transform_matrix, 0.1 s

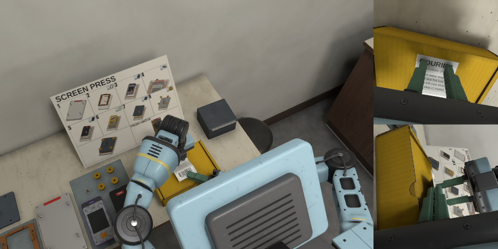R 549 -5 86, 75 66 -5, 7 -1 100, 0. L 627 8 80, 1 0 -100, 3 -100 0, 30. Base. Camera 125 203 1148, 49 -23 -84, -45 -89 -2
right matrix: -0.658 0.073 0.750 0.549 0.751 -0.006 0.660 -0.005 0.053 0.997 -0.051 0.086; gripper: 0.000
left matrix: 1.000 0.031 0.007 0.627 0.031 -1.000 -0.004 0.008 0.007 0.004 -1.000 0.080; gripper: 0.030
base: 0.000 0.000 0.000

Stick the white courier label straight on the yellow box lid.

right matrix: -0.658 0.073 0.749 0.549 0.751 -0.007 0.660 -0.005 0.054 0.997 -0.050 0.086
left matrix: 1.000 0.031 0.006 0.627 0.031 -1.000 -0.004 0.008 0.006 0.004 -1.000 0.080
